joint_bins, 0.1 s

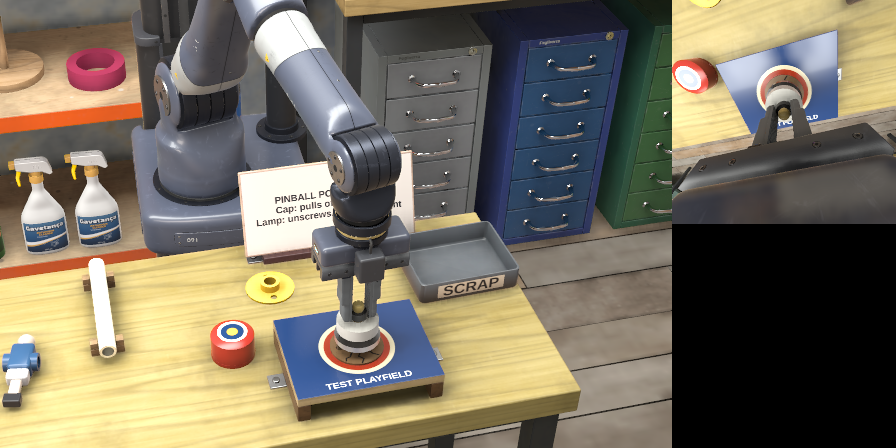R joints -16 40 65 0 75 -169, 569 144 107, 0 0 -100, -9 100 0, 21. Torso joints 416. Camera 1597 -119 1036, -78 18 -60, 21 98 2

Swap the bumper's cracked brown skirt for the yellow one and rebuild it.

128 128 128 128 128 127 32 128
